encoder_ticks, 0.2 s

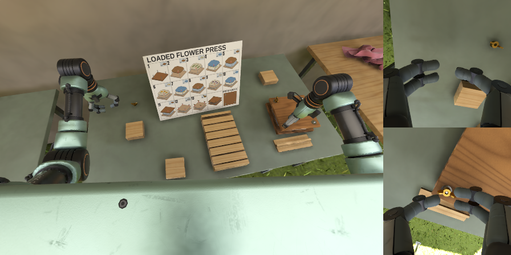R joints 4 46 102 47 -102 62, 428 -444 81, 0 0 -100, 60 -80 0, 21, tips 0 -19 130, 12 18 131, -12 18 131. L joints 25 21 83 20 -109 108, 534 376 73, 0 0 -100, 35 -94 0, 24, tips 0 21 130, 12 -20 131, -12 -20 131. Torso joints 742. Base. Camera 116 -3 683, 45 -1 -89, -3 -100 0
2089,2575,3208,2588,890,2753,21,0,-19,130,12,18,131,-12,18,131,2334,2287,2996,2278,810,3276,24,0,21,130,12,-20,131,-12,-20,131,742,0,0,2048

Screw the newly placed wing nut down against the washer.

2086,2578,3210,2589,892,2445,21,0,-19,130,12,19,131,-12,18,131,2334,2287,2996,2278,810,3276,24,0,21,130,12,-20,131,-12,-20,131,742,0,0,2048
